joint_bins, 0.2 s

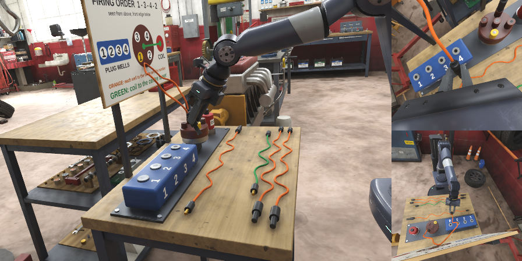R joints 4 31 70 -11 48 28, 658 -72 979, 51 -18 -84, -43 -90 -7, 21. Torso joints 377. Camera 488 740 1221, 20 -93 -32, -98 -17 -10

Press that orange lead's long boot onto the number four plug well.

130 137 128 106 93 127 1 128
